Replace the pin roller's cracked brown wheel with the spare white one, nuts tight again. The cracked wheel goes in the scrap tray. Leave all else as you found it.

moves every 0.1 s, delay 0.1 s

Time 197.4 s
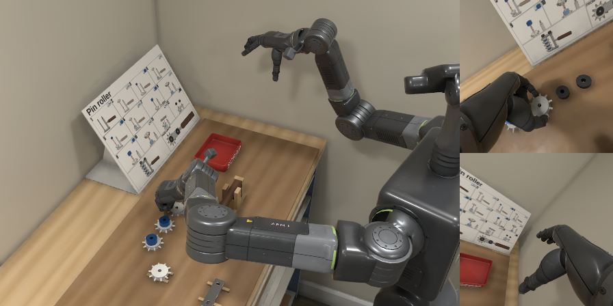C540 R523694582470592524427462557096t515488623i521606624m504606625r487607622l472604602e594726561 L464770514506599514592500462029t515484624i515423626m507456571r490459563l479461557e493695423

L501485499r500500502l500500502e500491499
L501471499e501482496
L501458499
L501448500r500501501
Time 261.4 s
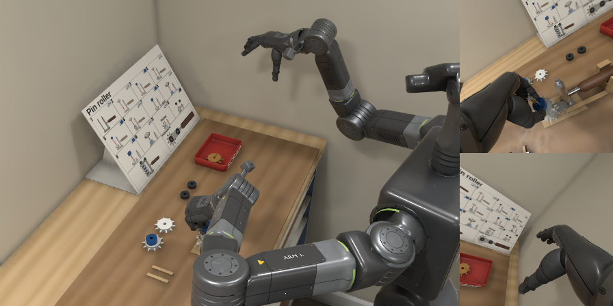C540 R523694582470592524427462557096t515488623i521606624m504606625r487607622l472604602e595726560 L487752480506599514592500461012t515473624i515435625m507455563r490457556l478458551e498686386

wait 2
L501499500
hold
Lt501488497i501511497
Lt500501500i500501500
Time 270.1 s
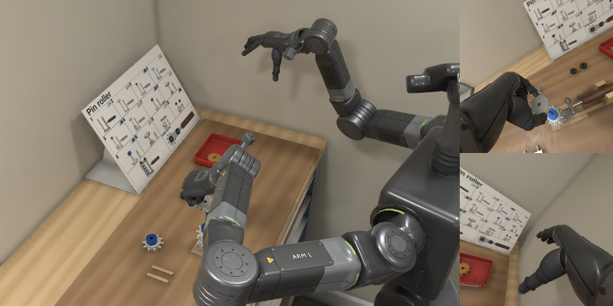C540 R523694582470592524427462557096t515488623i521606624m504606625r487607622l472604602e595726561 L487731480506599515592501462023t515480624i516429626m506455563r490457556l478458551e500679384

L502504499t501490498i500511497
hold
Lt501489498
Lt501488498i502510498
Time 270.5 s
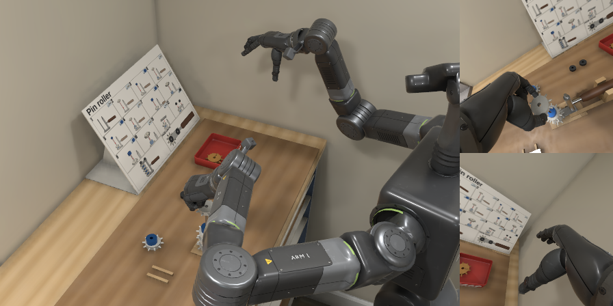C540 R523694582470592524427462557096t515488623i521606624m504606625r487607622l472604602e595726561 L487734479506599514592500462024t515481624i515429625m506455563r490457556l478458551e500680384

L501500501
L501501501
L501502501
L501502500
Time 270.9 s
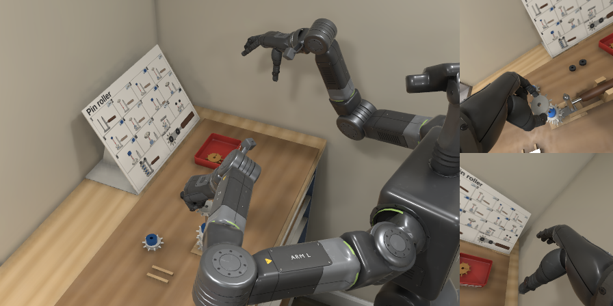C540 R523694582470592524427462557096t515488623i521606624m504606625r487607622l472604602e595726561 L487734479506599514592500462024t515481624i515429625m506455563r490457556l478458551e500681384

L501502500
L502502500
L502503500
L502504500
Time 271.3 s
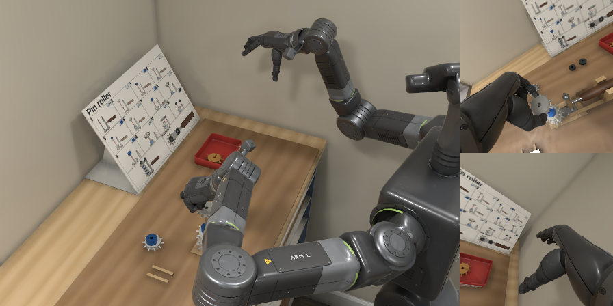C540 R523694582470592524427462557096t515488623i521606624m504606625r487607622l472604602e595726561 L487736480506599514592500462024t515481624i515429625m506455563r490457556l478458551e500681384

L501504500
L501504500
L501504500
L501503500
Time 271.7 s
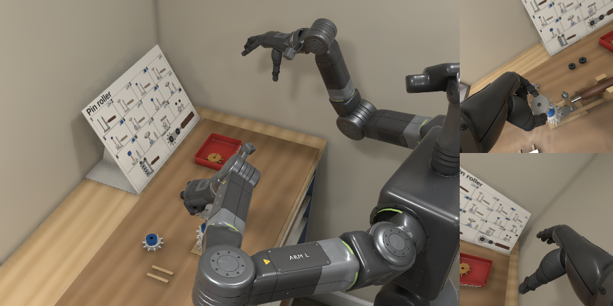C540 R523694582470592524427462557096t515488623i521606624m504606625r487607622l472604602e595726561 L487738480506599514592500462024t515481624i515429625m506455563r490457556l478458551e499682384

L501502500
hold
L502500500
hold
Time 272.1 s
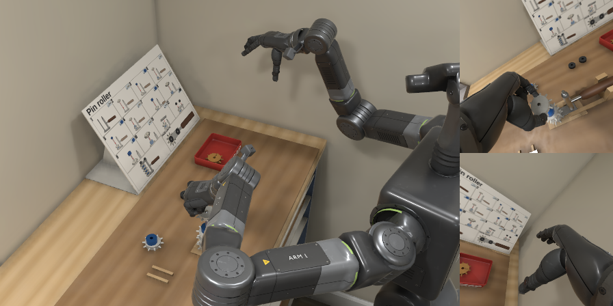C540 R523694582470592524427462557096t515488623i521606624m504606625r487607622l472604602e595726561 L487739480506599514592500462024t515481624i515429625m506455563r490457556l478458551e499683384

hold
L501506500
L501514500
L501520500e498504503
L501520500
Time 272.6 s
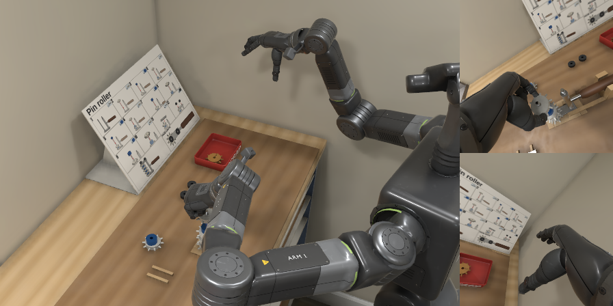C540 R523694582470592524427462557096t515488623i521606624m504606625r487607622l472604602e595726561 L487742480506599514592500462024t515481624i515429625m506455563r490457556l478458551e499684385

L501516500
L502510500
L502504500
hold
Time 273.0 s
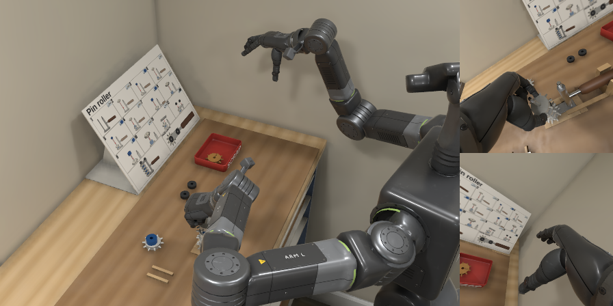C540 R523694582470592524427462557096t515488623i521606624m504606625r487607622l472604602e595726561 L487749480506599514592500462024t515481624i515429625m506455563r490457556l478458551e498686386

hold
hold
Lt501494499i500505499
Lt500499500i500501500
Lt500501500i500499500
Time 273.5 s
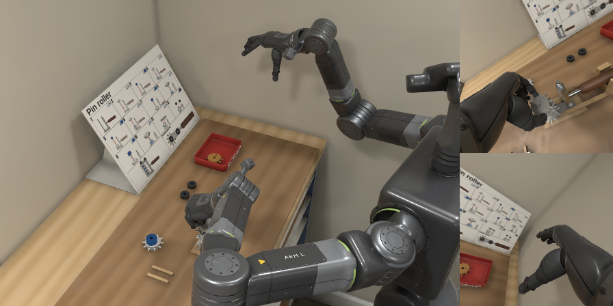C540 R523694582470592524427462557096t515488623i521606624m504606625r487607622l472604602e595726561 L487750480506599514592500462024t515481624i515429625m506455563r490457556l478458551e498686386

Lt500502500i501499500
Lt500502500i500498500
Lt500502500i500498500
Lt500502500
Lt500501500i500498500m500500501r500500501l500500501
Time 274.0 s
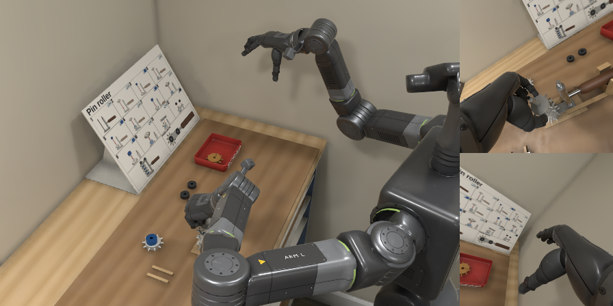C540 R523694582470592524427462557096t515488623i521606624m504606625r487607622l472604602e595726561 L487750480506599514592500462029t515485624i515425625m506455563r490457556l478458551e498686386

Lt500499500i500498500m500501505r500502504l500501504
Lm500501506r500501504l500501503
L501493500m500500506r500502507l501502505
L501484500m500500506l500500503
L501472500m500500505r500500504l500500503
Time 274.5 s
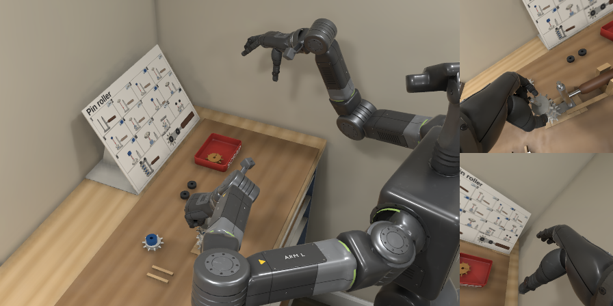C540 R523694582470592524427462557096t515488623i521606624m504606625r487607622l472604602e595726561 L487748480506599514592500462029t515483624i515424625m506456569r490459562l478460555e498686386

L502463500m500501504r500500502l500500502
L500459500m500500502r500500502
L496462500e504485498
L485472501l500500501e503489499
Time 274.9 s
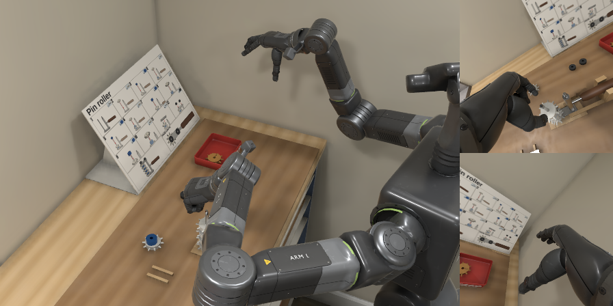C540 R523694582470592524427461557096t515488623i521606624m504606625r487607622l472604602e595726561 L486734480506599515592500462028t515483624i515424625m506457574r490459565l478460558e500682384

L470486503r500500501e500497501
L457498504e498502504
L449502504e497502507
L447506504l501501501
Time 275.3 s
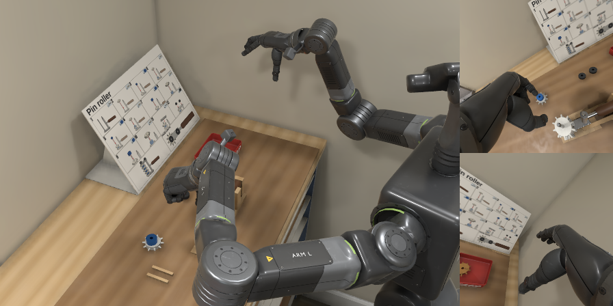C540 R523694582470592524427462557096t515488623i521606624m504606625r487607622l472604602e595726561 L473729481506599514592500462029t515483624i515424625m506456574r490460566l478460559e500679384

L448512504
L457523504
L469538502
L484547501e495516508
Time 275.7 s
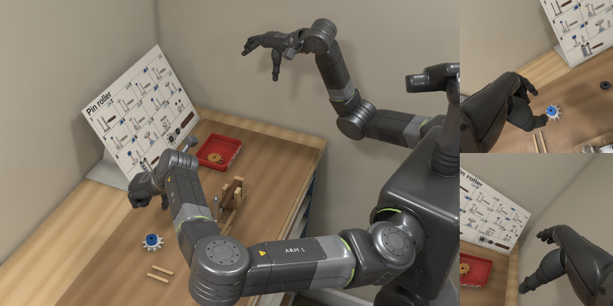C540 R523694582470592524427461557096t515488623i521606624m504606625r487607622l472604602e595726561 L453736482507599514592499462029t515483624i515424625m506456574r490460566l479461560e498682390

L494551500e495517508
L501544501e496515507
L502533500e497511506
L502519500e499507503
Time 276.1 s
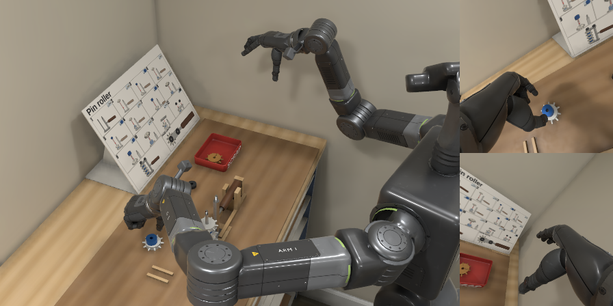C540 R523694582470592524427461557096t515488623i521606624m504606625r487607622l472604602e595726561 L450756482506599514592499462029t515483624i515424625m506456574r490460566l479461560e496688393

L502507500
hold
hold
hold
L501507500
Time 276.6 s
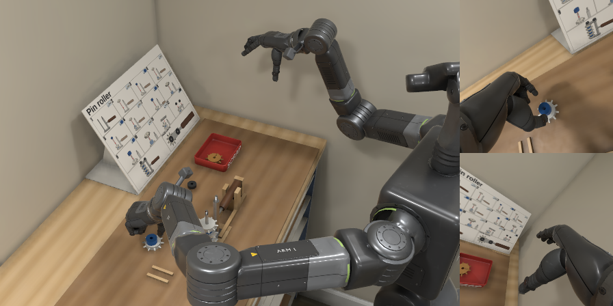C540 R523694582470592524427461557096t515488623i521606624m504606625r487607622l472604602e595726561 L450759482506599514592500462029t515483624i515424625m506456574r490460566l479461560e495690393

L501515499
L502519499
L501516500
L501510500500501501500
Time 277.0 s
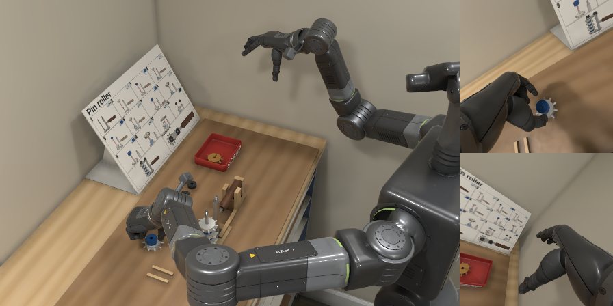C540 R523694582470592524427462557096t515488623i521606624m504606625r487607622l472604602e595726561 L450764482506599514592500462029t515483624i515424625m506456574r490460566l479461560e495693394

hold
hold
L502498500
hold
Lt500494500i500505500
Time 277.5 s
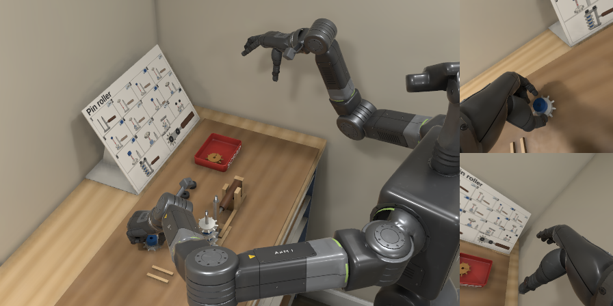C540 R523694582470592524427462557096t515488623i521606624m504606625r487607622l472604602e595726561 L450767482506599514592500461029t515483624i515424625m506456574r490460566l479461560e495694394

Lt500489500i500511500
Lt500488500i500512500
Lt500489500i500512500
Lt500498500i500505500
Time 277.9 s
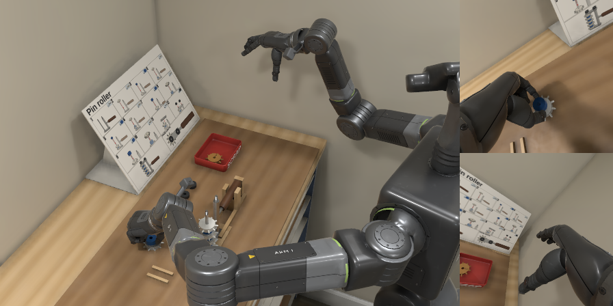C540 R523694582470592524427462557096t515488623i521606624m504606625r487607622l472604602e595726561 L450767482506599514592500461015t515474625i515432626m506456574r490460566l479461560e495694394

Lt500493497i501509497m500500499r500500499l500500499
Lt502484495i503517494m500500497r500500497l500500497
Lt502477492i503521492l501500497
L501493500m500500497r500500497
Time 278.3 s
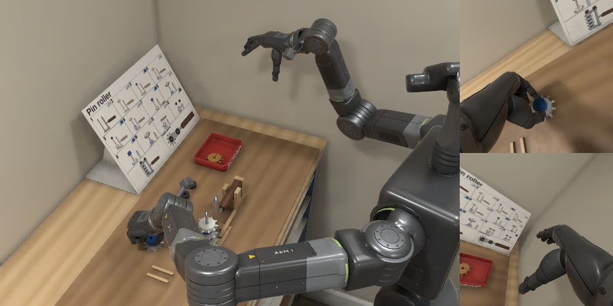C540 R523694582470592524427462557096t515488623i521606624m504606625r487607622l472604602e595726561 L450767482506599514592500461014t515474624i516435625m506456572r490460565l479461558e495694394

L501484500t503476493i503521493m500500497r500500497l501499497
L501470500t503477493m500500497
Re500501500 L502457500m500500497r500500497e503483495
L502448500m500500497r500500497l500500498e504479493
